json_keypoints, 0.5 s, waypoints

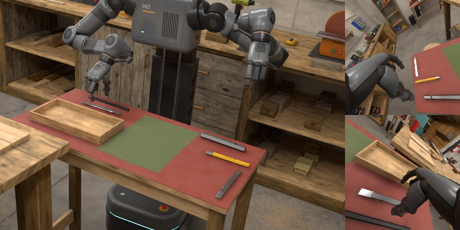R 392 -134 64, 1 1 -100, 96 -27 1, 50, tips 17 -1 124, 27 87 122, 6 44 75, -13 40 67. L 423 470 283, 0 -1 -100, -96 -29 0, 50, tips 17 1 124, 27 -87 122, 6 -44 75, -13 -40 67. Base. Camera 1792 703 803, -84 -30 -44, -38 92 10
{"right": {"points": [391.3, -134.8, 183.8, 358.8, -124.6, 63.6, 425.8, -143.7, 64.0], "thumb": [17.1, -0.8, 123.6], "index": [27.3, 86.6, 121.6], "middle": [5.6, 44.1, 74.6], "ring": [-13.1, 40.1, 67.0]}, "left": {"points": [423.7, 471.0, 403.5, 389.7, 460.2, 283.7, 456.7, 480.4, 283.3], "thumb": [17.0, 1.3, 123.9], "index": [27.3, -86.5, 121.6], "middle": [5.6, -43.8, 74.8], "ring": [-13.1, -40.3, 67.1]}, "base": [0.0, 0.0, 0.000]}

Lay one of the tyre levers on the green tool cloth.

{"right": {"points": [372.5, -128.6, 160.7, 353.5, -122.4, 40.7, 392.5, -133.5, 40.8], "thumb": [17.3, 21.5, 107.3], "index": [26.6, 70.6, 108.3], "middle": [5.6, 44.1, 74.5], "ring": [-13.3, 39.6, 67.7]}, "left": {"points": [499.3, 482.3, 303.4, 488.2, 465.7, 183.2, 513.1, 498.7, 183.5], "thumb": [17.2, -20.0, 107.6], "index": [25.6, -70.6, 109.4], "middle": [5.6, -44.1, 74.5], "ring": [-12.9, -39.6, 67.2]}}
